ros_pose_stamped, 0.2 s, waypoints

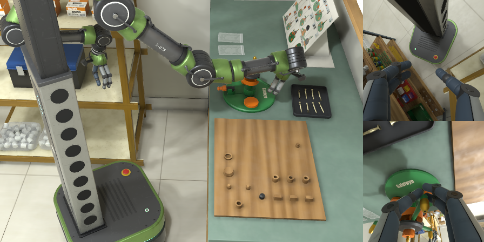R 666 -299 941, -19 21 -96, -70 -71 -2, 0, tips 0 -9 145, 12 6 145, -12 6 146. L 117 189 826, -9 -39 -92, -24 90 -36, 49, tips 0 34 146, 12 -32 146, -12 -33 147. Base. Camera -292 -1390 2118, 33 64 -69, 89 -46 -1
right_pose: {position: {x: 0.6661, y: -0.2994, z: 0.9410}, orientation: {x: -0.916, y: 0.376, z: 0.128, w: 0.061}}
right_gripper: {position: 0.0000}
right_thumb: {thumb_x: 0.0000, thumb_y: -0.0094, thumb_z: 0.1447}
right_index: {index_x: 0.0115, index_y: 0.0063, index_z: 0.1451}
right_middle: {middle_x: -0.0115, middle_y: 0.0061, middle_z: 0.1461}
left_pose: {position: {x: 0.1169, y: 0.1891, z: 0.8262}, orientation: {x: 0.111, y: -0.972, z: 0.193, w: 0.071}}
left_gripper: {position: 0.0492}
left_thumb: {thumb_x: 0.0000, thumb_y: 0.0337, thumb_z: 0.1456}
left_index: {index_x: 0.0115, index_y: -0.0324, index_z: 0.1462}
left_middle: {middle_x: -0.0115, middle_y: -0.0329, middle_z: 0.1467}
base: {forward: 0.0000, left: 0.0000, turn_left: 0.000}

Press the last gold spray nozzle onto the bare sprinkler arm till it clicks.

right_pose: {position: {x: 0.6663, y: -0.3010, z: 0.9419}, orientation: {x: -0.916, y: 0.377, z: 0.127, w: 0.062}}
right_thumb: {thumb_x: 0.0000, thumb_y: -0.0038, thumb_z: 0.1425}
right_index: {index_x: 0.0115, index_y: 0.0049, index_z: 0.1445}
right_middle: {middle_x: -0.0115, middle_y: 0.0026, middle_z: 0.1445}
left_pose: {position: {x: 0.1174, y: 0.1881, z: 0.8269}, orientation: {x: 0.111, y: -0.972, z: 0.193, w: 0.071}}
left_gripper: {position: 0.0498}
left_thumb: {thumb_x: 0.0000, thumb_y: 0.0340, thumb_z: 0.1456}
left_index: {index_x: 0.0115, index_y: -0.0327, index_z: 0.1462}
left_middle: {middle_x: -0.0115, middle_y: -0.0335, middle_z: 0.1467}
base: {forward: 0.0007, left: -0.0004, turn_left: 0.000}
